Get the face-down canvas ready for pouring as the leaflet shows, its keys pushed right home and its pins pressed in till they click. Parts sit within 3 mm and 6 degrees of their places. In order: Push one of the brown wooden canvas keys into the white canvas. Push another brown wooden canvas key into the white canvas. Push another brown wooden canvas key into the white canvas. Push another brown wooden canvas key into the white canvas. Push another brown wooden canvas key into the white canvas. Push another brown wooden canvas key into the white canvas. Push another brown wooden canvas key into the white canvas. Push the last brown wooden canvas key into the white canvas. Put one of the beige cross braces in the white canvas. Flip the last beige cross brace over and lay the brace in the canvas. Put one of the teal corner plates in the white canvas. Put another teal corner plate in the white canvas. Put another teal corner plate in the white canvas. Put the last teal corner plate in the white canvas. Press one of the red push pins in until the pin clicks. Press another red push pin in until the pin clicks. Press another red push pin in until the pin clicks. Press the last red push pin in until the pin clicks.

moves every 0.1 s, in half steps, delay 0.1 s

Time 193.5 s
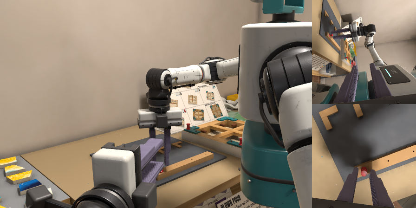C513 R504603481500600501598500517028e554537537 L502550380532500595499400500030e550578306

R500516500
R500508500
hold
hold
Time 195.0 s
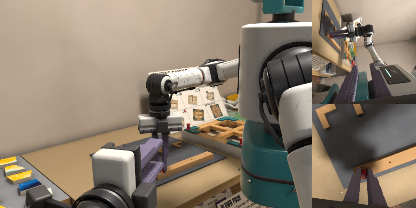C513 R504604481500600501598500517014e554537537 L502550380532500595499400500030e550578306

R502450503e500474507
R509450516e511472512
R520462532
R534476555
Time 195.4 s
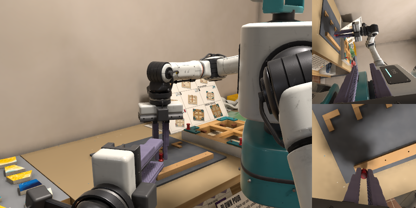C513 R505594484499600500598500517014e557532540 L502550380532500595499400500030e550577306

R545490574
R550498585
R551500586
R553502585
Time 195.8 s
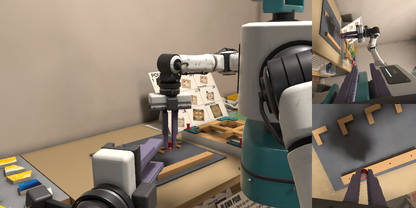C513 R515592500499600500598500517014e577528547 L502550380532500595499400500030e550577306

R552500588
R552500588
R552500588
R551500586
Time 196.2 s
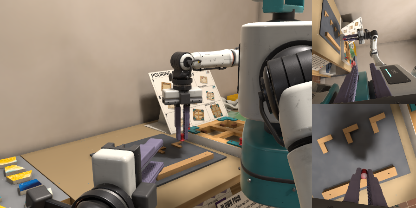C513 R526592519500600500598500518014e598522548 L502550380532500595499400500030e550577306

R551500586
R552500588
R552500588
R552500588
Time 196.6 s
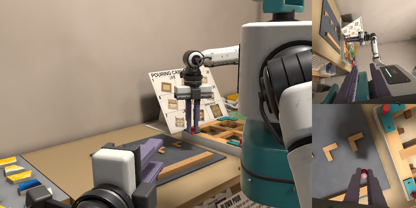C513 R537592538500600500598500518014e614517545 L502550380532500595499400500030e550577306

R554500587502498499500e547486484
R552500588e536492485
R551500586
R551500586
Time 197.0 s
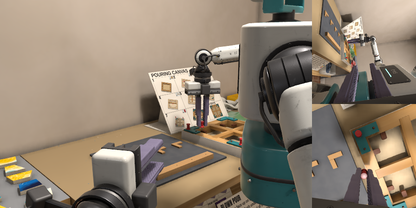C513 R549592558500600500598500518014e622514541 L502550380532500595499400500030e550578306

R552500588
R552500588
R552500588
R551500586
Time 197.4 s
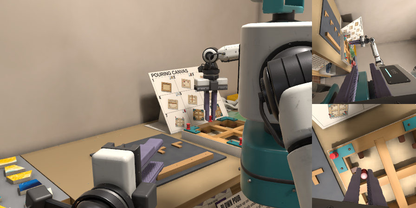C513 R560592577500600500598500518014e624512540 L502550380532500595499400500030e550578306

R551500586
R551500586
R552500588
R552500588502498499500
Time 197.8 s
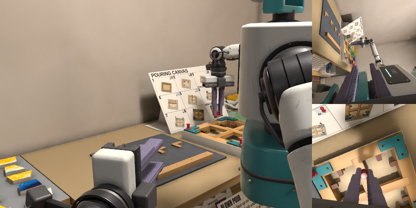C513 R571592596500600500598500518014e621514542 L502550380532500595499400500030e550578306

R551500586
R545506578
R537512567
R524516544
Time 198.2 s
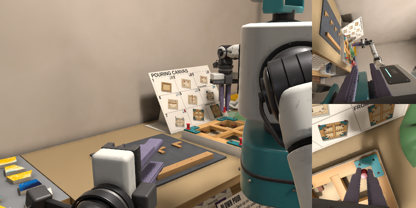C513 R582592614500600499598501519014e610519546 L502550380532500595499400500030e550578306

R512516521
R504508509
hold
hold
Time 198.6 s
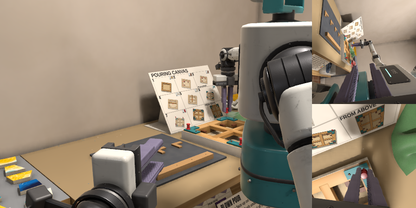C513 R585595618500600500598500519014e607520546 L502550380532500595499400500030e550578306

hold
R499506498
R499512498
R499514498
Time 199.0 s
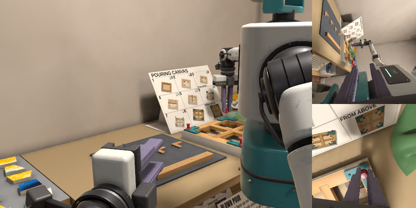C513 R584596618500600500598500519014e607520546 L502550380532500595499400500030e550578306

R499512498
R500514500
R500516500
R500520500
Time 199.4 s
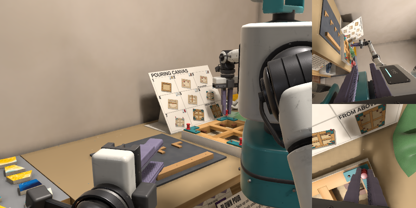C513 R584598618500600501598500519014e607521547 L502550380532500595499400500030e550578306

R500520500
R500522500
R498524501
R498524501
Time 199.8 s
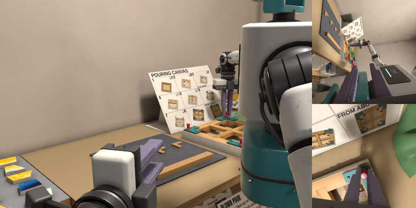C513 R584600618500600501598500519014e606521547 L502550379532499595499400500030e550578306

R500520500
R500516500
R500510500
R500506500
